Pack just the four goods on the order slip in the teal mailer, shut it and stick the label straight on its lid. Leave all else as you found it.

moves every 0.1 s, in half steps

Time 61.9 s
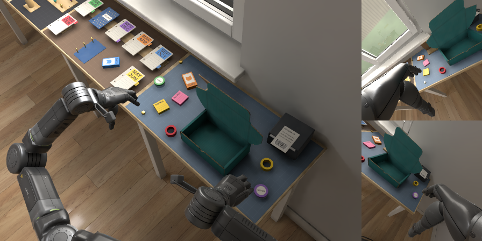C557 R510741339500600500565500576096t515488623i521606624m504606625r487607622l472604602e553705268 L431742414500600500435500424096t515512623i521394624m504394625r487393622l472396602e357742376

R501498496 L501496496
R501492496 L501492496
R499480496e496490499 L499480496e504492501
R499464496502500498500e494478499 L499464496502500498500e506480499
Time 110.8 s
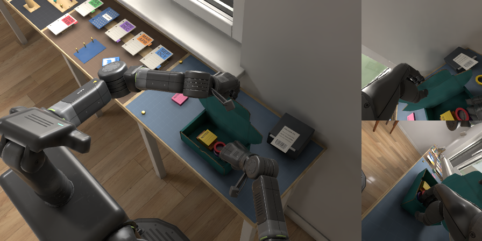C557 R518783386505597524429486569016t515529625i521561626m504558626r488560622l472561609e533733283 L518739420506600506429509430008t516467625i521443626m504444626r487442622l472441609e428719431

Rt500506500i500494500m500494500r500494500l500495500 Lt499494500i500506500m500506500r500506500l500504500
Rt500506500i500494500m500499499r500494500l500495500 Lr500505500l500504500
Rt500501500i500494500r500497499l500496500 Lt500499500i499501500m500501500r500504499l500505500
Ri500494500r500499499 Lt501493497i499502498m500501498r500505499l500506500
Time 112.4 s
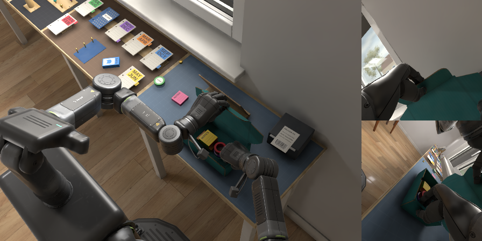C557 R518783386505597524428487568005t514534625i521554625m504554626r487555622l472551609e533733284 L513742416557559556457580459000t515460623i522447625m504447625r487447623l472447610e416736432

L487550492536498463500e493540481
L491546495534500465500e499536478
L494544497531500466500e502536476
L496542501529500470500e508530475
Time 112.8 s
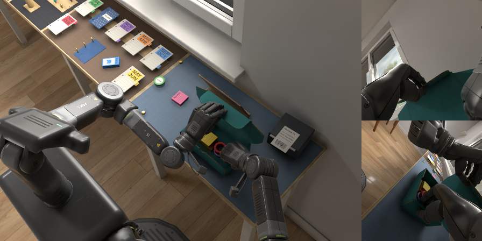C557 R518783386505597524428487568005t515534625i521554625m504554626r487555622l472551609e533733283 L512748415568528567479596481000t515461624i522447626m504447626r487448623l473450609e415742429

L498540502526500474500
Rt503519494m501493497 L499540504521500479500
L501538506517500482500
L501530504
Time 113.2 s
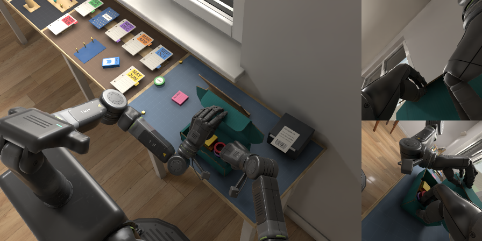C557 R518783386505597524428487568005t515534625i521554625m504554626r487555622l472551609e533733284 L512752415571504570496600497001t515461624i522445626m504444627r487446624l473450609e417747424

L499520504498500500500i498512495m500510496l500501500
L498498502483500516500
L496478501469498532500
L495462503457498542500e481468536
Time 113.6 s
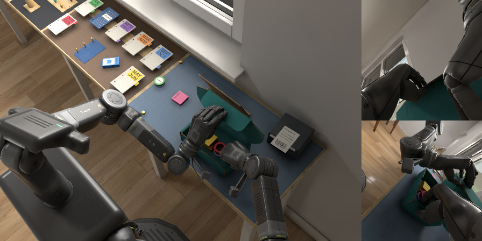C557 R518783386505597524428486568005t515534625i521554625m505554626r487554622l472551609e533733284 L512751415570513570490599491001t515461623i521445626m503444627r487446624l473451609e416746426

L499454506453500544500e489460535
L501452506455500544500e498458528
L501456506460500540500e503464521
Re502492500 L498470502474500524500t501485495i500509497m501506497r501505498e504476511
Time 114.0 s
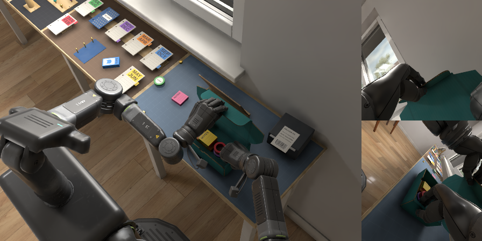C557 R518783386505597524428487568005t515534625i521554625m505554626r487555622l472551609e533733283 L513744415560552560462585464000t515461624i521448625m504447626r487448623l472450610e415738431

L496486499489500508500
L496496499
hold
Lt501484494i499507497
Rm500492496
hold
Rt501510497i500496499m500496498r500498499 Lt500492497i499503499m500502499r500502499
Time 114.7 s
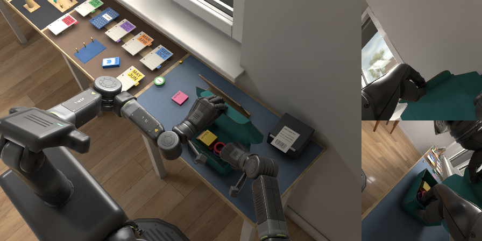C557 R518783386505597524428487568005t515534625i521554625m504554626r487555623l472551609e534732283 L512743415558557557459582460000t515462624i521448625m504448626r487448623l473450610e415737432

R498496500t501500500i500501500m501500500r500499500 L498496500t500501500i501500500m500501500r500501500l500501500
Rt500499500m500501500r500501500l500501500 Li500499500m500499500r500499500l500499500
R498496500t500499500i500502500m500502500r500502500l500502500 Lt500501500i500498500m500498500r500498500l499498500
R498494500t500498500i500502500m500502500r500502500l500503500 L489488492t500501500i500497500m500497500r500497500l501499499
Rt500498500i500503500m500503500r500503500l500504500 L473474480t500502500i500497500m500497500r500497500l500497500
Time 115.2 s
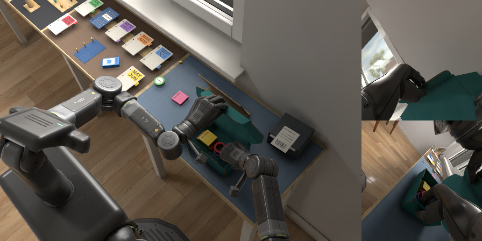C557 R518783386505597524428486569010t515532625i521557626m505557626r487557623l472552609e534732283 L512743415558557558459582460003t515464624i521446625m504446626r487446623l473449610e416737432

R498478500t500493500i500508500m500509500r500510499l500510500 L459466480492502499500t500508500i500490500m500490500r501490500l500487500
R500454498t500489499i500513500m500512499r501510499l500517500 L448466498478508499500t500513500i500486500m500486500r501486500l499480500
R507436495499508508500t500488499i500515500m500515499r501513499l500520500 L444474526462512498500t500516500i500483500m500487499r500485499l500482500e427486540
R518438487499524522500t500493500r500510500l500513500 L440480548452514499500t500510500m500489500e402480546
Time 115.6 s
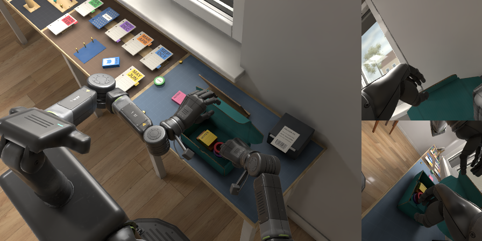C557 R518776386504597524430485570033t515522624i521569626m505569625r488568622l472570609e535729282 L503737414561564547457576451030t515477624i522432625m504432625r488432623l472430610e408736436

R529448480497536534500r500507500l500507500 L443486558448516498500t500504500r500493499l500493499e386474544
R538454473496544540500 L446490563446516498500e375472536
R541456472496546542500t500501500 L449496567446516498500e368466529
R539458469498546542500 L455502570448516498500l500499500e376460518
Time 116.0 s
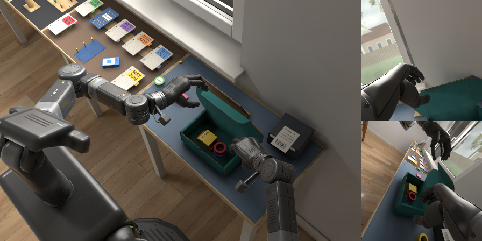C557 R525766381486596523457473586041t515519625i521575626m505575625r488575622l472576609e535726274 L493736425565575514452555432040t515481624i522426625m504426626r488426622l473423609e385730444

R539458471498546542500 L461512573448516498500e383460509
R541460472498546542500 L466522576446518498500i499500500e397462501
R539460480498544542500 L473530575446518498500e419464498
R536468487498546542500 L481538576446516498500e446468498
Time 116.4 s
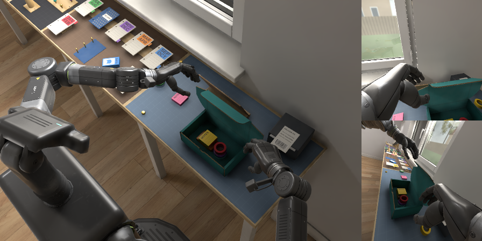C557 R532758376467589530494467594040t515519625i521575626m505575625r488575622l472576609e533723264 L487740438565573479443528423040t515481624i521426625m504426626r488425622l473423609e365722445

R529476496496542540500 L488538569450514497500e472472500
R524482502497536534500 L491534559456512497500
R520486503498532528500 L492530551462512498500
R519486505498532528500 L494522538470508498500
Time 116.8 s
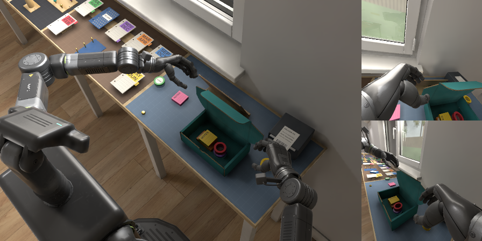C557 R537754376455580539527471592040t515519625i521575626m505575625r488575622l472576609e533721261 L485747450562562453437505423040t515481624i521426625m504426626r488425622l473423609e361717445

R523484511497538534500 L497510520484504498500
R525482520498542540500
R530482531498546542500
R532484541498546542500
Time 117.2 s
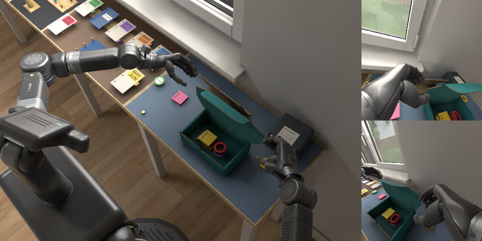C557 R542751381448569551557483581040t515519625i521575626m505575625r488575622l472576609e533719261 L485748453562558447435500424040t515481624i521426625m504426626r488425622l473423609e361718445

R531482549498546542500
R526486542497538534500e514478530
R513490522499522520500
hold
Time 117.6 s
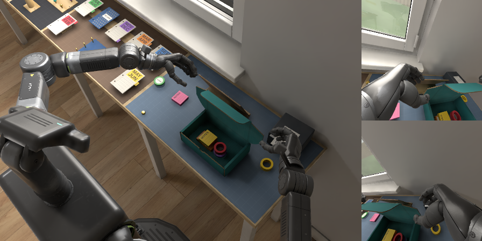C557 R547748389448558563577500564040t515519625i521575626m505575625r488575622l472576609e536716266 L485748453562558447435500424040t515481624i521426625m504426626r488425622l473423609e361718445

hold
hold
hold
hold
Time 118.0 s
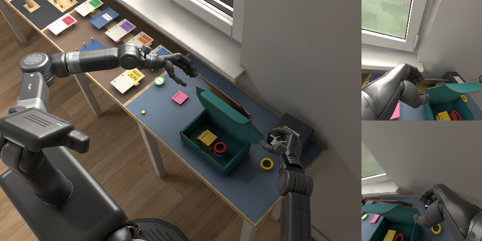C557 R547748389448557563577500564040t515519625i521575626m505575625r488575622l472576609e536716266 L485748452562558447435500424040t515481624i521426625m504426626r488425622l473423609e361718445

R491512517t500506500i500494500m499495500r500495500l501495500 L516512488t500495500i500505500m500506500r500506500l500506500
R483526534 L534524479
R476532539t500506500i500494500m500495500r500495500l500495500 L540530474t500495500i500505500m500506500r500506500l500505500
R477528533t500505500i500494500m500495500r500495500l500495500 L534526477t500496500i500505500m500506500r500506500l500505500
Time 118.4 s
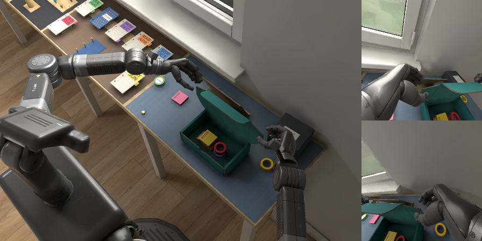C557 R544753395448557563577500564028t515526625i521568626m504569625r488570622l472571609e536718271 L491753449562558447435500424029t515475624i521431625m504432626r488432622l473429609e366720445

R475524529t500505500i500494500m500495500r500495500l500495500 L528526474t500496500i500505500m500506500r500506500l500505500
R474522524t500505500i500494500m500495500r500495500l500495500 L522522473t500496500i500505500m500506500r500506500l500505500
R482512513t500505500i500494500m500495500r500495500l500495500 L515514482t500495500i500505500m500506500r500506500l500505500
R491504505t500505500i500494500m500495500r500495500l500495500 Lt500495500i500505500m500506500r500506500l500505500
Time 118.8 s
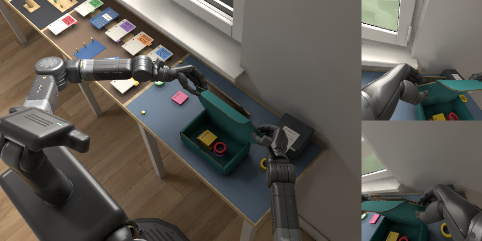C557 R540757399448557563577500564015t515532625i521560626m504563625r488563622l472564609e537721276 L495757445562558447435500424016t515470624i521438626m504440626r488440622l473436609e371724445

Rt500505500i500494500m500495500r500495500l500495500 Lt500495500i500505500m500506500r500506500l500505500
Rt500505500i500494500m500495500r500495500l500495500 Lt500495500i500505500m500506500r500506500l500505500
Rt500506500i500494500m500495500r500494500l500494500 Lt500495500i500506500m500506500r500506499l500505500
Rt500506499i500495499m500495500r500494500l500494500 Lt500495500i500506500m500505499l500505500
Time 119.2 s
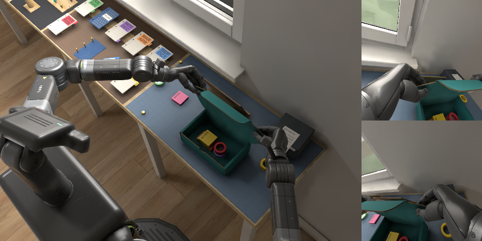C557 R540757399448557563577500564002t515538625i521553626m504556625r488556622l472557609e537721276 L495757445562558447435500424004t515464625i521444626m504448626r488447622l473442609e371724445

Rt500501499i500496499m500495500r500494500l500494500 Lt500495500i500506500m500503499l500505500
Ri500498499m500495500 Lt500497499i500502499r500505500l500508500
Rt500507498i499496499m500500499r500499499l501495500 Lt500493497i500502498m500503498r500501500l500506500
R498498498498502500500t501513497i499495499m500501499r500499499 L498498498500498500500t501488496i500503498m500504498r500502499
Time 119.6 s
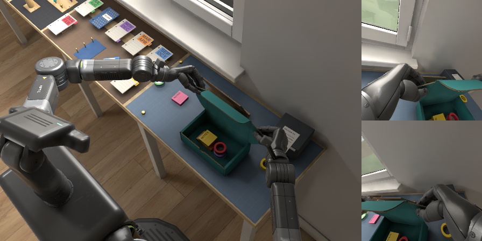C557 R540757399448557563577500564000t515538625i521552626m504553625r487553622l472551610e537721276 L495757445562558447435500424000t515463624i521448625m504449625r488449622l473450609e371724445

R495498495498510500500t501516496i499494498m500500499 L495498495500490500500r500502499
R489498494500520500500i499492497m500498499 L493498491498480500500t501489496i500504498m501504498l500501500e490532488
R487500492500530500500m500497499 L492498489498470500500i500505498m501505498e489552480
R487500492500534500500t501512496r501497499 L492498487500464500500r501503499
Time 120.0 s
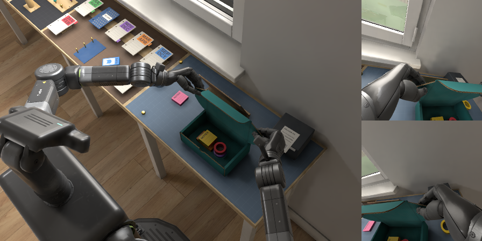C557 R539757398458558570586500552000t515540625i520553626m504554625r487555622l473550609e535725274 L494757444569558457447500415000t515463624i521449624m504449626r487448622l473451609e369729443

R487498492500538500500 L492498487500462500500i499504499
R485498492500540500500 L494498483500462500500m500504498r501504498
R483498493500540500500 L494498483500462500500
R481498495500538500500 L495496481500462498500
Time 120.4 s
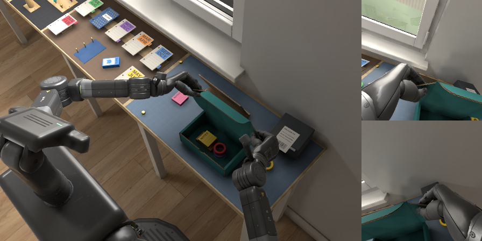C557 R538757397478558578596500528000t515540625i520552626m503554625r487556623l473550609e531735274 L493757443578558476471500404000t515463624i520449624m504449626r487448622l473451609e370740439

R476498496500544500500 L496498475500456498500
R470498498500554500500i500492497r500494497 L499498467498446500500e564558467
R461498502502560500500 L502496460498438500500e589562461
R456498508502560500500 L509496457498440500500e606556455
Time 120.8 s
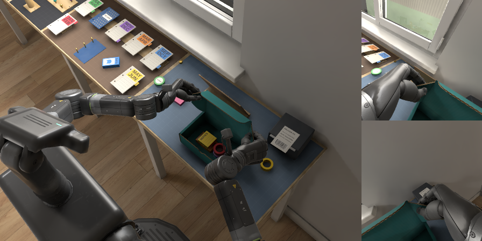C557 R534756397507557582600499492000t515540625i521553626m503554625r487554622l473550609e526746284 L492756439582558506507500400000t515462624i520448625m504449626r488449622l473451609e380750432

R457500514504552501500r501497499 L514498458500450498500e600548452
R465498517506536499500 L518498464501464492500e577532459
R471500518509522497500 L518500472504476488500t501490497i500506497r500500499
R473500518510516498500 L518500474504482488500i500506498r500499500
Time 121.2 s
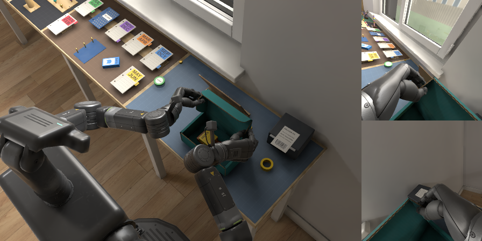C557 R530756399528553580594499467000t516541625i521556627m504554625r488551621l473550609e519754298 L494756435580553527532501405000t516461624i520445625m504448626r488451620l473451609e394758425

R470506512512512498500 L511504469504488488500
R462512494515506496500t499510496m501498499 L494510461504496486500t499492497r500498501
R455520479515500494500 L481520455504502484500
R452524473515498494500e469536467 L473526453504502484500
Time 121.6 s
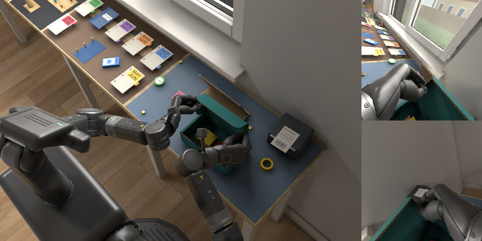C557 R525758396535544583592499461001t516542624i522559628m504556626r488552621l473550609e515759299 L492758430583544534537501407002t516460623i520442627m504445627r488449621l473451609e395762420

R454532473515498494500e457544461 L472532455504502484500e463536464
R457538475515496494500e450548456 L476538458506502485500t498494498m501509496e458538459
R465544477515492496500e457538447 L475546464506508487500
R471550475513486496500 L476550472504516486500
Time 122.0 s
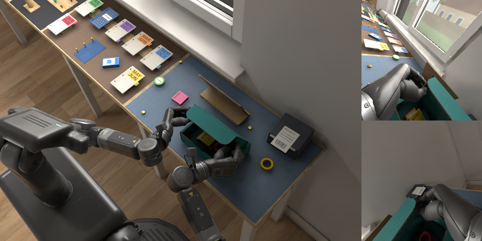C557 R519764390537533587592500461001t515541624i522559628m504556626r488552621l473550609e507767290 L486764424588533535537501407002t515462624i521443627m504445627r488449621l473451609e386768414

R479546481510482498500t501509497i498485495 L479546481502518488500
R487528492504486499500 L490528486501514494500t500492498i500510496
R492512501 L501512492t501492498i500511496
hold
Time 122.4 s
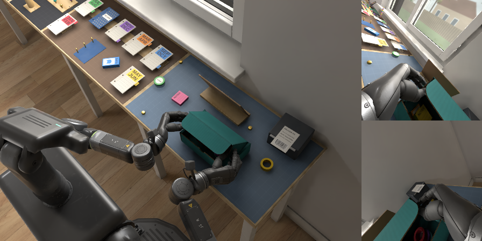C557 R517768388532528590594500466002t515540624i521558627m504556626r488552621l473550609e506767282 L483768422591528531532501405003t514463624i522445626m504446627r488449621l473451609e378768414

hold
Lt502490497i499509497
hold
Lt501492498i499507497m500506497
R493504505498506502500 Lt500497499i499503499m500502499
R493504505498516502500 L507502493t500501500i500499500m500499500
R493504505498524502500t503510497i499485495m500495498 Lt500501500m500499500r500498500l500498500
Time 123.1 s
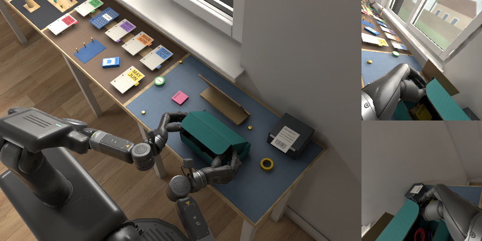C557 R517768388539528588591500459001t515541624i521557627m504555626r488552621l473550609e503769285 L483768422591528530531500405005t515464625i522443626m504445627r488449621l473451609e378768414

R493504505498524502500e446532538 L503500494t500502500i500499500m500498500r500497500l500497500
R493504505498526502500e432538536 L486498484t500503500i500499500m500498500r500497500l500497500
R493504503498526502500i498485494e426536535 L466496471499502504500t500505500i500496499m500494499r500494500l500495500
R496504501498528500500e430528538 L451496478500506510500t500510500i500491498m501490499r500489500l499487500
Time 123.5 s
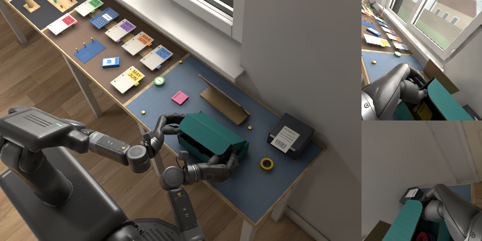C557 R517768387554528579582500443000t516540625i521553626m504554625r488552621l473550609e492775292 L479768418591530529530500405014t515468625i522439626m504440627r488444621l473446609e376768413

R496504501498526500500e434522537 L449496502504514517500t500514500i499486498m501486498r500484500l499482500
R498504502498518502500t501511496i499490496m500498499r500498499 L451502543508522529500t500516500i499483500m500483499r500482501l499482501
R498504502498508502500 L455504574510530540500t500517500i499484500m499483499r500481501l500480500e419406581
L465496584511534546500m499488500e429388584
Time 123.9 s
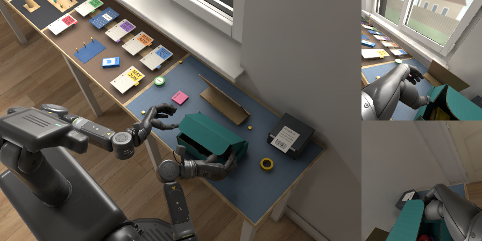C557 R517769387563529572576500435000t516540625i520552626m504554625r487552621l473550609e483778297 L469769427587547517514510402054t515488625i521419625m504419625r488421622l472421610e362758423

L479486570511534548500t500506500i500495500r500491500l501492499
L502466543511534548500l501495500
L526450516511534548500
L548434489511534548500l500498500
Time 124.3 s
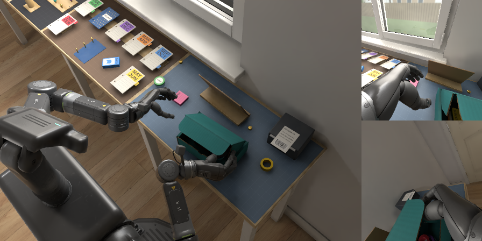C557 R517769387563529573576500435000t516540625i520553626m504554625r487552621l473550609e483778297 L469763434570572503486518403060t514491625i521416625m504416625r488415622l473414610e358740435

L560426475511534548500e598458545
L568422466511534548500e617454542
Rt500510497 L569428460511534548500e629450531
L572442448511534548500e637452519
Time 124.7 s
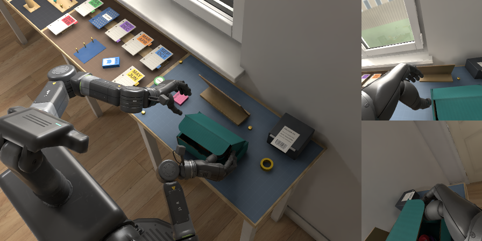C557 R517769387563529572576500435000t516540625i520553626m504554625r487552621l473550609e483778297 L481749427543590497459516410060t514491625i521416625m504416625r488415622l473414609e380732443

L576462437511534546500e645456502
L578490425510532544500e642466485
L579510417510530540500e638474468
L578522413510528538500e630478457
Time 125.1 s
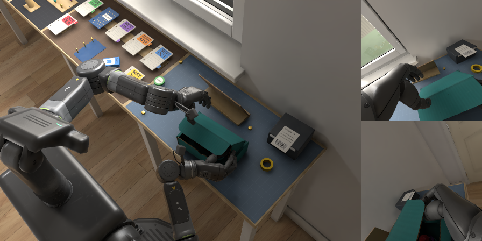C557 R517769387562529572576500435000t516539625i520552626m504554625r487552621l473550609e483778297 L495748413514599497437507423060t514491625i521416625m504416625r488415622l473414609e408724441

L573524416509526536500
L549516443506518525500
L522508473
hold
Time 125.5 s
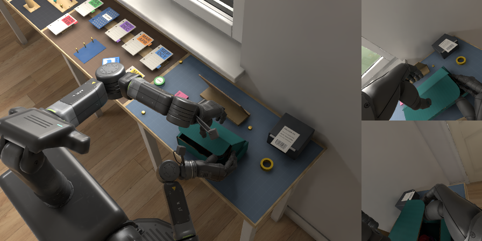C557 R517769387562529573576500435000t516539625i520552626m504554625r487552621l473550609e483778297 L503751403499600501429500430060t514491625i521416625m504416625r488415622l473414609e425721433

hold
L498498502
hold
hold
R500500502t499506498i500495498m500499499r500499500 L503510490500494500500
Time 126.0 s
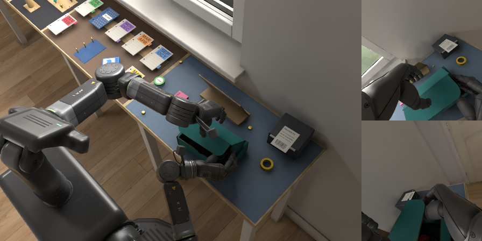C557 R517769387562529573576500435000t516539625i520552626m504554625r487552621l473550609e483778297 L503751403500600501429500430060t514491625i521416625m504416625r488415622l473414609e425722433

Rt500501500i500499500m500499500r500499500 L509522481500486500500
R500498502t500499500i500501500m500501500r500501500l500501500 L512530473500482500500e527502480
R498498498t500498500i500501500m500502500r500502500l500502500 L512528475500484500500e527490484
R487494480t500498500i500502500m500503500r500503500l500503500 L507516483500490500500e518488491
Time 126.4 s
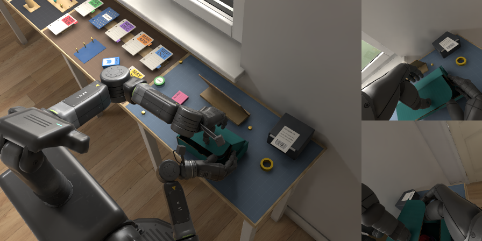C557 R517769387562529573576500435002t515538625i520554626m504556625r487553621l473550609e483778297 L505756399500600500436500423060t514491625i521416625m504416625r488415622l473414609e429722430

R476494458t500497500i500503500m500503500r500503500l500504500 Lt501499500e507496497
R476492446494492497500t500493499i500509499m500507500r500508500l500509500e487508439 Lt502499500
R484498445485482492500t500488499i500513499m500512500r500512500l499517500e492506422 Lt502499500
R501500452474466484500t500485500i500516500m500513500r500516500l499519500e527488403 Lt502499500
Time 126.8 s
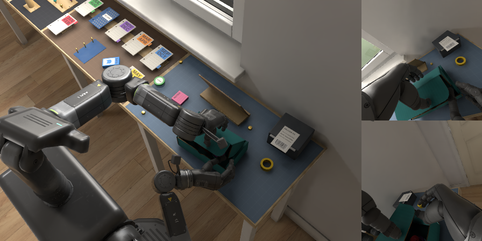C557 R513768378559531575579495439017t515530624i520562625m504564625r487562621l473561610e482779287 L505757398500600500438500422060t514491625i521416625m504416625r488415622l473414609e430721429

R514502460463454478500t500488500i500513500m500512500r500511500l500516500e569466393 Lt502500500
R525502467457446475500r500509500l501510500e597442391
R528502474455444475500e602426400
R533496483456444473500e604410414
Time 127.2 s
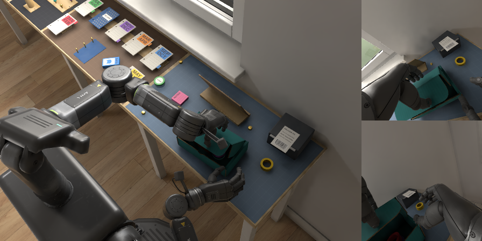C557 R516769372538545581592470474041t515519624i520575625m504575625r487575621l473578610e497770266 L505757398500600500438500422060t515491624i521416625m504416625r488415622l473414609e430721429

R534492491456444473500i501500500e599400430
R536490501455444475500e593392445
R537488508455444475500e585388458
R537484512457444475500
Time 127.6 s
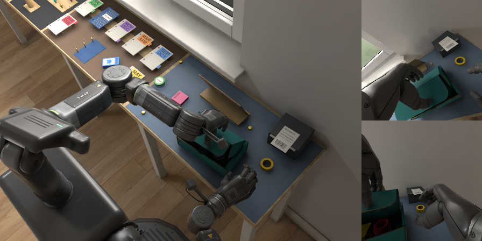C557 R523769371517565574586453521042t515518624i521575625m504575625r487576621l473578610e516750255 L506757398500600500438500422060t515491624i521416625m504416625r488415622l473414609e430721429

R536484514455444475500
R541478520455444475500
R544472527455444475500 Lt501499499
R546466533457446475500
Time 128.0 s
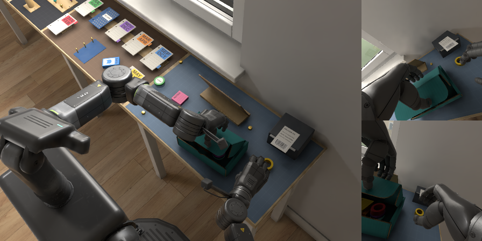C557 R530766374505583555562454564042t515518624i521575625m504575625r487576621l473578610e527730254 L505757398499600500438500422060t515491624i521416625m504416625r488415622l473414609e430721429

R543464535459448476500
R539464536459448476500 Lt500499500
R537464538459448476500
R524476544471448479500 Lt500499501
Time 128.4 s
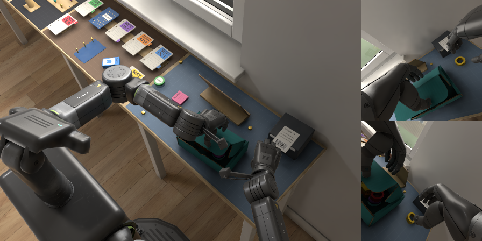C557 R539760380504595531527469591042t515518624i521575625m504575625r487576621l473578610e536714264 L506757398499600500438500422060t515491624i521416625m504416625r488415622l473414609e430721429

R504498557490448486500
R490516565503446490500
R488522565507446491500
R487520559507446491500e500544569
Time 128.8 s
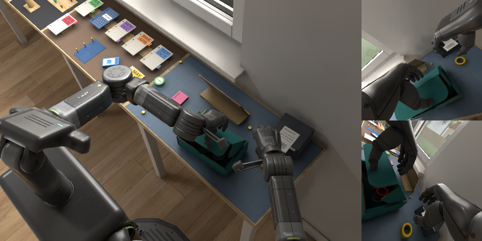C557 R540762391501596529491471595042t515518624i521575625m504575625r487576621l473578610e539712278 L506757398499600500438500422060t515491624i521416625m504416625r488415622l473414609e430721429

R485522556507446493500e490574569
R481528560509438491500e479586586
R478536565511430492500
R473544569512428490500 Lt500499500
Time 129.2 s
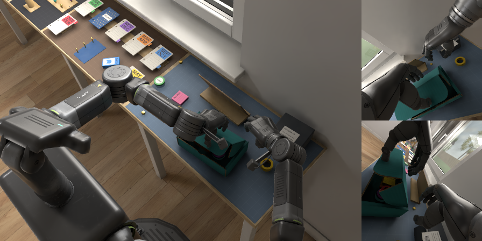C557 R537768403492594533452467582042t515518624i521575625m504575625r487576621l473578610e535726295 L506757398499600500438500422060t515490624i521416625m504416625r488415622l473414609e430721429

R472550569510434489500
R476560555507450491500 L498506502507500493500
R483570534505470495500 L498518502518500487500
R489566506 L498526502525500480500
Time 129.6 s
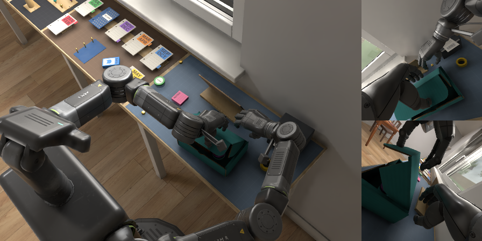C557 R532780415484593534426466558042t515518624i521575625m504575625r487576621l473578610e527732319 L506759399504600505438506422060t516491624i521416625m504416625r488415622l473414609e430722429

R488544488500498498500 L500528502525500480500t499500500
R490520484 L503528505523500481500
R494508489 L505532507518500487500
L503534507511500492500
